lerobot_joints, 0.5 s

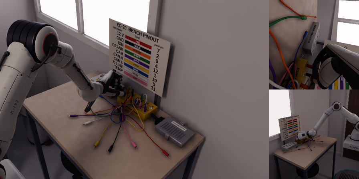R joints -23 46 100 28 -41 -70, 811 228 76, 77 -41 -49, 48 88 3, 0, tips 20 56 154, 26 76 156, 9 64 89, -14 61 80, -31 59 72. Torso joints 582. Base. Camera 66 -432 778, 65 51 -57, 65 -76 6
{"j1.pos": -22.9, "j2.pos": 46.1, "j3.pos": 100.3, "j4.pos": 27.6, "j5.pos": -40.9, "j6.pos": -69.8, "grip.pos": 0, "thumb_x.pos": 20.1, "thumb_y.pos": 55.8, "thumb_z.pos": 153.7, "index_x.pos": 26.3, "index_y.pos": 76.2, "index_z.pos": 156.2, "middle_x.pos": 9.4, "middle_y.pos": 64.1, "middle_z.pos": 88.5, "ring_x.pos": -14.5, "ring_y.pos": 60.6, "ring_z.pos": 79.7, "little_x.pos": -31.1, "little_y.pos": 59.3, "little_z.pos": 72.3, "t1.pos": 582.4, "forward.pos": 0.0, "left.pos": 0.0, "turn_left.pos": 0.0}

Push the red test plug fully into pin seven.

{"j1.pos": -23.0, "j2.pos": 44.1, "j3.pos": 101.0, "j4.pos": 28.8, "j5.pos": -38.1, "j6.pos": -72.8, "grip.pos": 0, "thumb_x.pos": 27.3, "thumb_y.pos": 73.8, "thumb_z.pos": 144.1, "index_x.pos": 30.3, "index_y.pos": 59.2, "index_z.pos": 145.4, "middle_x.pos": 9.4, "middle_y.pos": 64.1, "middle_z.pos": 91.5, "ring_x.pos": -14.5, "ring_y.pos": 59.6, "ring_z.pos": 81.7, "little_x.pos": -30.1, "little_y.pos": 58.4, "little_z.pos": 74.2, "t1.pos": 581.6, "forward.pos": 0.0, "left.pos": 0.1, "turn_left.pos": 0.0}
